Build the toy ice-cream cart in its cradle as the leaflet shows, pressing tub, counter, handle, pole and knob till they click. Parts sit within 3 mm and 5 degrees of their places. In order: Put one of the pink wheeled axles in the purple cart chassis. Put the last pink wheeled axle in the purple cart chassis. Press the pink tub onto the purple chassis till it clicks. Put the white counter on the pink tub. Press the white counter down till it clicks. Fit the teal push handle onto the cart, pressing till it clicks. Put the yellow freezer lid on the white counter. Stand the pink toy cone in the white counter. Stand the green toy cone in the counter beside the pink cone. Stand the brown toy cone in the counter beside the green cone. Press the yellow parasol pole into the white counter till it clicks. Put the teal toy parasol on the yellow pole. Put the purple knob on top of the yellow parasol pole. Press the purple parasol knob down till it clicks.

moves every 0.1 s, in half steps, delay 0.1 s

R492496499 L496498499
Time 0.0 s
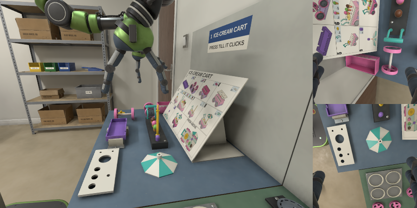C517 R488517337500600500600500509126t500425646i512574647m488574647e425431325 L496516436548588504413548492126t500575645i512426647m488426647e398454427

R494506489501502498500 L485504500504512501500
R496522477500506494500 L464512503510532502500
R493542448501512492500 L437522507517556507500
R482560420502518494500 L409526507523578511500
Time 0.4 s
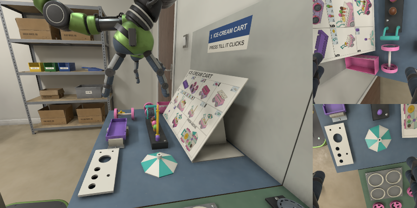C517 R489520335502600500600498507126t500425646i512574647m488574647e426430324 L493518436547588502412547505126t500575645i512426647m488426647e396455426

R466568392503522499500 L387526509528590517500
R448566376500526504500 L374522508528594522500
R431560369500526511500 L364514511528592528500
R422552370500526515500 L356508512527590534500
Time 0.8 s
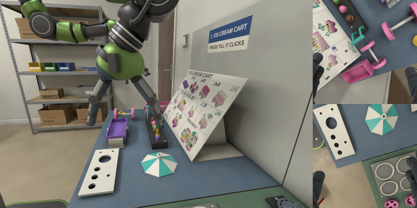C517 R483533316501600501600499492126t500425646i512574647m488574647e423437314 L472523438536593493425533558126t500575645i512426647m488426647e381466425

R423536385500524517500 L357502514526582538500
R428520411501520520500 L367496514523572539500
R440504440501514520500 L394494512517556533500
R455494463500508515500e508488475 L423494510512540524500
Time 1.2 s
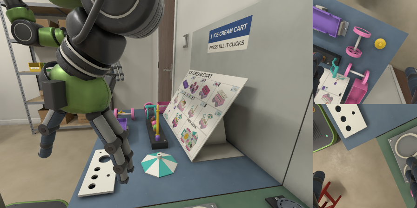C517 R470540296490599502597510478126t500425646i512574647m488574647e419441302 L447523440510599496459508591126t500575645i512426647m488426647e364474422

R469490479500504511500e497502486 L452496507507524516500
R477490489499502508500e491512494 L473498504504514510500
R484492496500502504500e494508498 L484498502
R490494498
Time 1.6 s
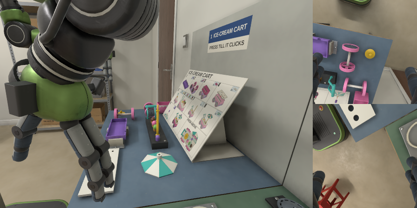C517 R465539292483599503595517476126t500425646i512574647m488574647e419440298 L438522441500600500473500596126t500575645i512426647m488426647e357476422

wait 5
L497498501
hold
hold
hold
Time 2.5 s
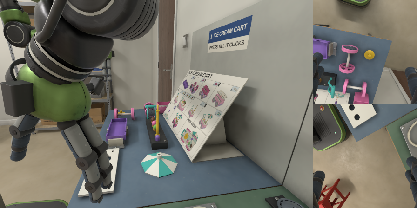C517 R465539291483598503595518475126t500425646i512574647m488574647e418441298 L438522441500600500473500596126t500575645i512426647m488426647e356476422

B502500500
B509499502
B518497504
B526496505
B533496506
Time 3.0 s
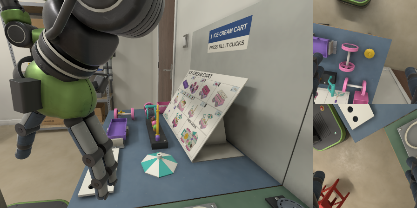C517 R468538292483599503596517476126t500425646i512574647m488574647e423441298 L440522442500600500473500596126t500575645i512426647m488426647e360476422

B540495507
B545494509
B548494509
B549494509
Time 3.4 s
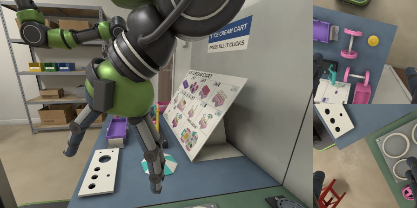C517 R488538295483598503596518478126t500425646i512574647m488574647e441441300 L457522444500600500471500596126t500575645i512426647m488426647e376476422

B549494509
B547494510
B544494509
B540495508
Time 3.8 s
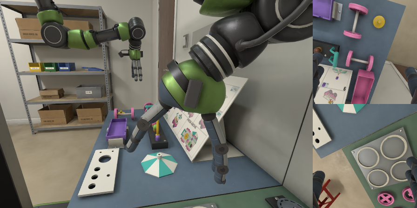C517 R512539299483598502597518481126t500425646i512574647m488574647e464441303 L476522447500600500468500595126t500575645i512426647m488426647e395476423

B534496506
B526497505
B518497503
L491496501 B510498502
